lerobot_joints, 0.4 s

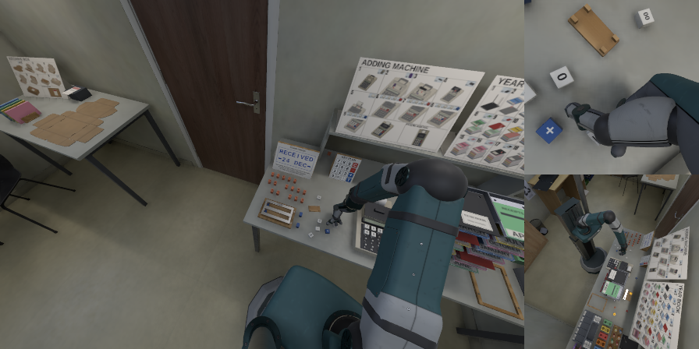R joints -16 52 106 22 -22, 465 119 20, -47 -37 -80, 63 49 -60, 0, tips 64 45 113, 21 46 120, 5 37 105. Torso joints 708. Base. Camera -3 218 851, 46 36 -81, 62 -79 0
{"j1.pos": -16.1, "j2.pos": 52.2, "j3.pos": 105.8, "j4.pos": 21.8, "j5.pos": -21.8, "grip.pos": 0, "thumb_x.pos": 63.9, "thumb_y.pos": 44.5, "thumb_z.pos": 112.7, "index_x.pos": 20.6, "index_y.pos": 46.1, "index_z.pos": 120.3, "middle_x.pos": 5.4, "middle_y.pos": 37.4, "middle_z.pos": 105.0, "t1.pos": 708.2, "forward.pos": 0.0, "left.pos": 0.0, "turn_left.pos": 0.0}

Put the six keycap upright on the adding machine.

{"j1.pos": -16.7, "j2.pos": 52.3, "j3.pos": 105.9, "j4.pos": 21.6, "j5.pos": -21.9, "grip.pos": 0, "thumb_x.pos": 63.5, "thumb_y.pos": 44.7, "thumb_z.pos": 113.5, "index_x.pos": 21.9, "index_y.pos": 49.9, "index_z.pos": 123.5, "middle_x.pos": 5.4, "middle_y.pos": 37.7, "middle_z.pos": 104.7, "t1.pos": 708.1, "forward.pos": 0.0, "left.pos": 0.0, "turn_left.pos": 0.0}
